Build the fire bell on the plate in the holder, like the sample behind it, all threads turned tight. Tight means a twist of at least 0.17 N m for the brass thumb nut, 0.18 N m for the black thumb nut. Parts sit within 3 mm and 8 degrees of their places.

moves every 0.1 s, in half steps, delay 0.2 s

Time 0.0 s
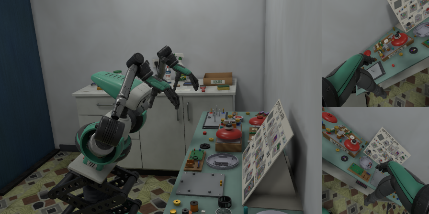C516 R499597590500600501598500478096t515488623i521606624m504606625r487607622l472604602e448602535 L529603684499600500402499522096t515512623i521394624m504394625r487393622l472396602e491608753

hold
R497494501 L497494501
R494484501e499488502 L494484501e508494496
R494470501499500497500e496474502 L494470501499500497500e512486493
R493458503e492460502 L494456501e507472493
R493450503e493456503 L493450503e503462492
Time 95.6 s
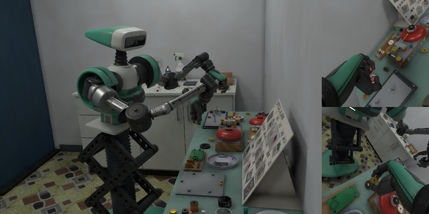C516 R536626613499600499471500596017t515531624i524564625m506563625r490543556l478542551e473602567 L576617698499600500417499556012t518472606i518434608m506457574r490460566l478461559e511608770

B494529511
B492538514
R502498508 B490544516
B489548518
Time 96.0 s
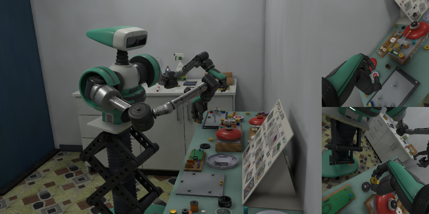C516 R539626620499600500469500595017t515531624i524564625m506563625r490543556l478542551e476602574 L578616706500600501416499554012t518472606i518434608m506457574r490460566l478461559e511608778

B489550519
B489550519
B490547518
B491543517
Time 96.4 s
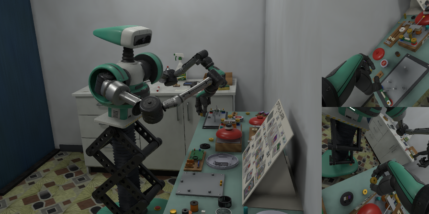C516 R548626648499600499464500593017t515531624i524564625m506563625r490543556l478542551e489602601 L581617736499600500413499549012t518472606i518434608m506457574r490460566l478461559e511608806

B492536514
B494528510
B496517507
B499508503
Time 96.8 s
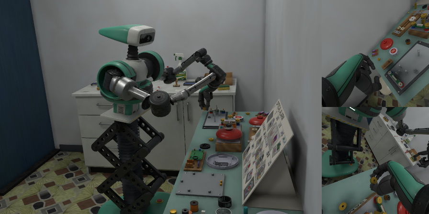C516 R553626670499600499460501591017t515531624i524564625m506563625r490543556l478542551e496602618 L583617759499600500411499546012t518472606i518434608m506457574r490460566l478461559e509608824

Rt502510497i498493498m500496498 B500507503
B499514505
B498525510
B497536513
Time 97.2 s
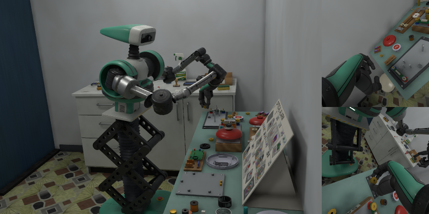C516 R555626674499600499459500591017t515531624i523564625m506563625r490543556l478542551e498602623 L583616764499600500410499544012t518472606i518434608m506457574r490460566l478461559e509608829

B496545516
B496550518
B496552519
B496552520
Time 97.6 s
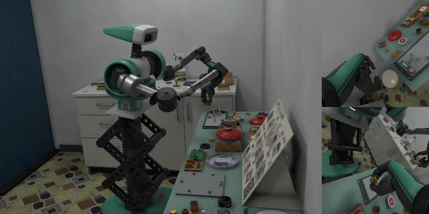C516 R560626690499600499456500590017t516531624i523564625m506563624r490543556l478542551e504602635 L586617781499600500409499542012t518472606i518434608m506457574r491460566l478461559e509608842

B495551519
B496547518
B496541515
B497532512
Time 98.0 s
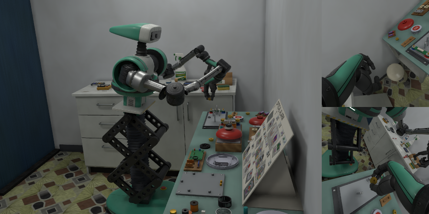C516 R567626717499600499451500587017t516531624i523564625m506563624r490543556l478542551e515602659 L588617809499600500407499536012t518472606i518434608m506457574r490460566l478461559e508608865

B498522508
B500511504
hold
hold
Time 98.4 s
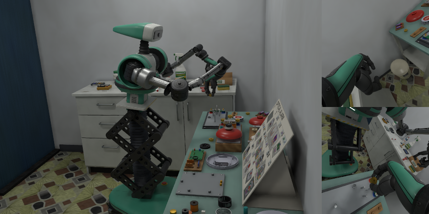C516 R571626736499600499447501585017t516531624i523564625m506563624r490543556l478542551e521602676 L588617829499600500406500533012t518472606i518434608m506457574r490460566l478461559e507608882

Rt500510497i500494498m500497499
hold
hold
hold
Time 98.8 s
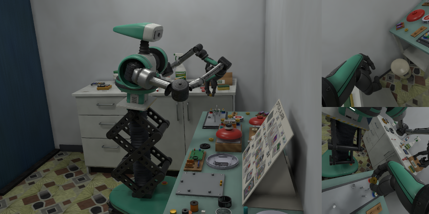C516 R571626735499600499448500585017t515531624i523564625m506563624r490543556l478542551e521602676 L588617827499600500406499533012t518472606i518434608m506457574r490460566l478461559e507608881

hold
hold
R501514513
R503530528
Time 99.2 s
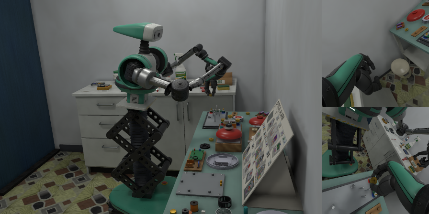C516 R571626736499600499447500585017t515531624i524564625m506563625r490543556l478542551e521602676 L588617828499600500406499533012t518472606i518434608m506457574r490460566l478461559e507608881

R506548545
R507558555
R506564557
R506562552
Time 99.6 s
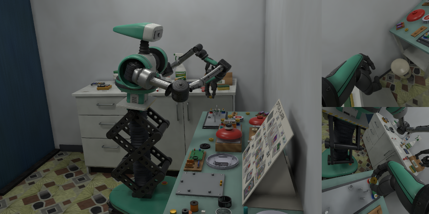C516 R572633742499600499447500585017t515531624i524564625m506563625r490543556l478542551e522605681 L588617828499600500406499533012t518472606i518434608m506457574r490460566l478461559e507608881

R506554535
R502544518
R499524504
hold
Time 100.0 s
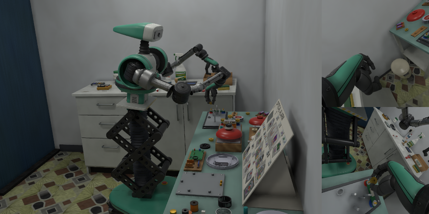C516 R573645751499600499447500585017t515531624i524564625m506563625r490543556l478542551e523610686 L588617828499600500406499533012t518472606i518434608m506457574r490460566l478461559e507608881

hold
hold
R499506502501500498500
R499512504504500498500
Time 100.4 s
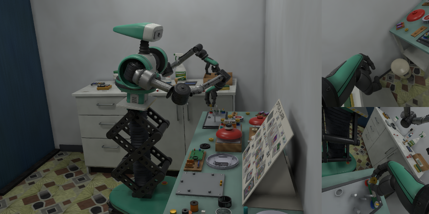C516 R573647751499600499447500585017t515531624i524564625m506563625r490543556l478542551e523610687 L588617828499600500406499533012t518472606i518434608m506457574r490460566l478461559e507608881

R499514504
R501510503
R499510502
R499510502
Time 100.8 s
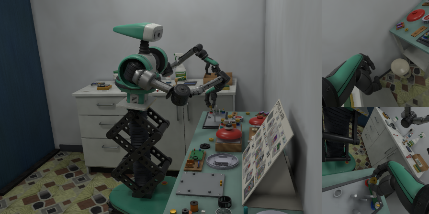C516 R573649752500600501447500585017t515531624i524564625m506563625r490543556l478542551e522611686 L588617828499600500406499533012t518472606i518434608m506457574r490460566l478461559e507608881

R500510500
R500510500
hold
hold
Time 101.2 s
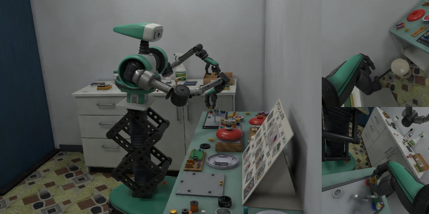C516 R573652752500600501447500585017t515531624i524564625m506563625r490543556l478542551e522612687 L588617828499600500406499533012t518472606i518434608m506457574r490460566l478461559e507608881

hold
R498498499498548499500t502511497i498493498m500496498e474512459
R497498498497596501500m500495498
R495498497499622502500t502512497m500496499
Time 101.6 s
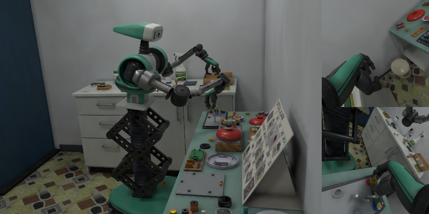C516 R573652752500600500449500586017t515531624i524564625m506563625r490543556l478542551e522612687 L588617828499600500406499533012t518472606i518434608m506457574r491460566l478461559e507608881

R497498498502624501500
R498498499503622499500t503511497m500495498
R498498499503616499500t503509498i499494499m500496499
R498498499501580498500t501503499i500498499m500498499
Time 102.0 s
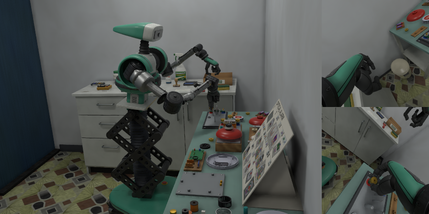C516 R573652752499600499530501595017t514532624i523564625m506564625r490543556l478542551e511618673 L588617828499600500406499533012t518472606i518434608m506457574r490460566l478461559e507608881

R500498500500534500500t500499500i500500499m500501500
R500500500497468501500i500501500m500501500
R500500500497416501500t500498500i500502500m500502500
R501500498500386500500t500498500i500502500m500502500
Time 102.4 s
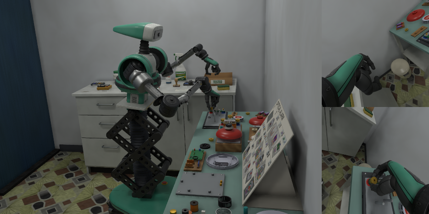C516 R573652752499600499563501578020t514531624i523566625m506565625r490543556l478542551e506620670 L588617828499600500406499533012t518472606i518434608m506457574r490460566l478461559e507608881

R501498498502378501500t501501500m500501500r500498507l501498506
R500498500503376499500i501500500m500499500r500497510l501497509
R499498502503378499500t501506499i500497500m500496499r500498508l500498507
R499498502500412500500t501510497i500495499m500494498r500500501l500500501
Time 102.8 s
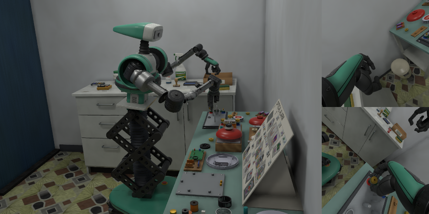C516 R573652752499600499485501599022t515531624i524568625m506567625r490541562l479540556e516615678 L588617828499600500406499533012t518472606i518434608m506457574r491460566l478461559e507608881

R500498500500460500500t501511497i499495499m500494498r500500497l501500497
R500498500500528500500t500512496i499496499m500495498r500500497l501501497
R500498500498584499500t499511497r500500497l501501498
R498498499498616499500t498507498i500499500m500496499r500500497l500500498
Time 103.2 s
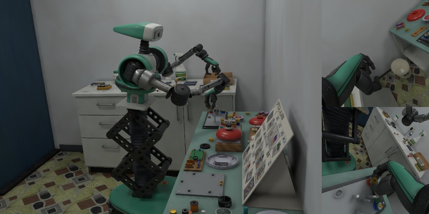C516 R573652752499600500455500589017t516532624i523563624m507565625r490540562l479539556e521612684 L589617828499600500406499533012t518472606i518434608m506457574r490460566l478461559e507608881

R498498499501624498500l500500498
R500500500501624498500t499508498i500498500r500501497l500500498
R500500500501620498500m499494498r500500498
R502498501503588499500t500503499i500499500m500497499r500500499
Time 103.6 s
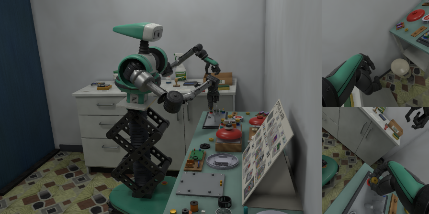C516 R572652752500600499536501593017t515533624i524564625m507566625r490540559l479540553e509618671 L588617828499600500406499533012t518472606i518434608m506457574r490460566l478461559e506608881

R503498499503544499500t500499500i500501500m500501500r500499502l500500501
R503500499500482500500t500499500
R501500498497426501500t500499500i500502500m500502500r500500501
R501500498497390501500t500498500i500503500m500503500
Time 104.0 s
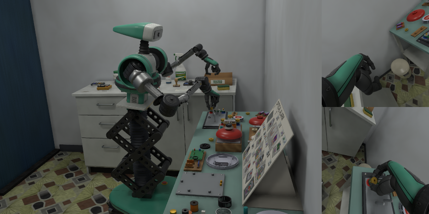C516 R573652752500600500569500573020t516531624i524565625m507567625r490540559l479540553e506620669 L588617828499600500406499533012t518472606i518434608m506457574r491460566l478461559e507608881

R503498499500376500500t499499500i500501500m500499500r500500502l500499502
R502498501502374501500m500495500r500500506l500499506
R501498503502374501500t500499500i500501500
R499498502502404501500t500501500i499500500m500499499
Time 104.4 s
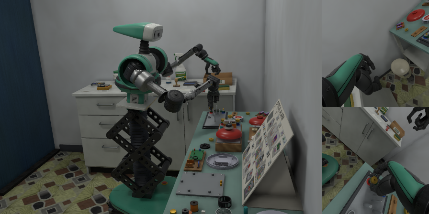C516 R573652752500600499490501599022t515530624i524567625m507567626r491540562l478539556e515614676 L589617828499600500406499533012t518472606i518434608m506457574r491460566l478461559e507608881

R499498502502450501500t500505499i500498500m499498499l501500500
R498500499500514500500t501511497i499495499m499497498r500500497l501500497
R497500498498574499500t500508498i500496499
R497500498500612500500t501506498i500499499m500499499
